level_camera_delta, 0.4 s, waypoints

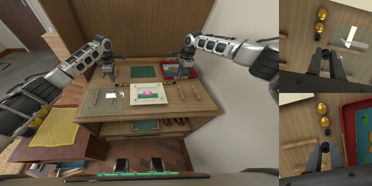R 253 389 472, 0 100 0, -6 0 100, 17. L -163 389 430, 0 100 0, 6 0 -100, 17. Base. Camera 1272, 0 78 63, 100 0 0

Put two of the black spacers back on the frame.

R382498463500500500496 L627498394499500500496 B500500500
